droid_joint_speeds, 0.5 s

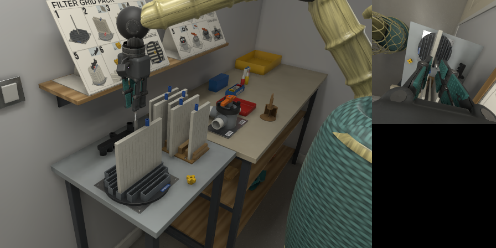R joints 143 -10 54 81 -26 -70 133, 635 296 338, 1 0 -100, 96 30 1, 20. Torso joints 620. Camera -89 699 734, 66 -56 -49, -62 -78 6

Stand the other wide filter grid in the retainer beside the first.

[-0.07, 0.30, -0.18, 0.11, -0.14, 0.02, -0.23, 0.82, 0.002]
